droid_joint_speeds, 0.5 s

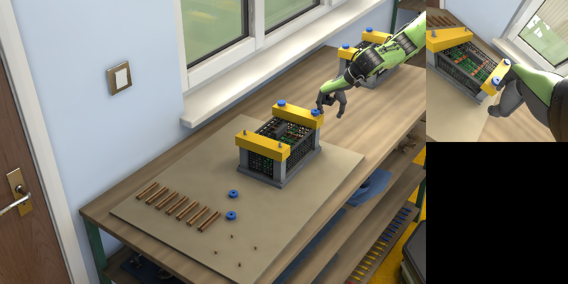R joints 10 36 99 -102 78, 453 -462 173, 1 0 -100, 14 -99 0, 27, tips 15 17 124, 14 75 125, 6 43 74, -10 40 66. Torso joints 868. Base. Camera 1778 206 1037, -62 -56 -55, -64 77 -6

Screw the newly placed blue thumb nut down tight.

[0.13, 0.02, -0.22, 0.12, -0.09, 0.72, 0.000, 0.000, 0.000, 0.000, 0.006, -0.001, 0.000, 0.000, 0.000, 0.000, 0.000, 0.000, 0.000, 0.000, 0.000, 0.003]
